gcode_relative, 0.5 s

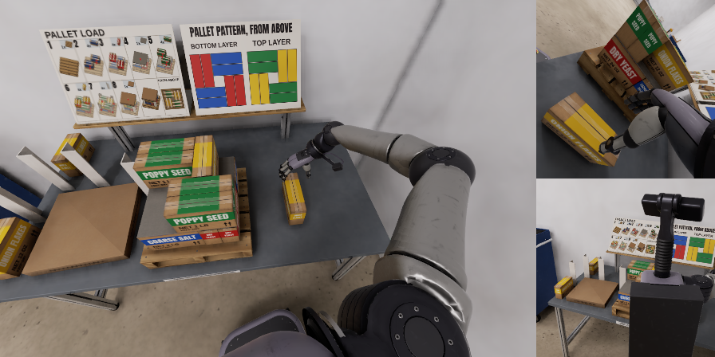R 500 -296 196, 0 1 -100, 27 96 1, 75, tips 13 -5 105, 17 83 105, 3 83 105, -11 83 102. Base. Head -23 53. Camera 119 -32 787, 56 -23 -80, -39 -92 0

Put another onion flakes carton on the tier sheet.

G91 G1 X-0.1 Y-0.7 Z-35.5 A0.0 B0.0 C0.0 S75.1
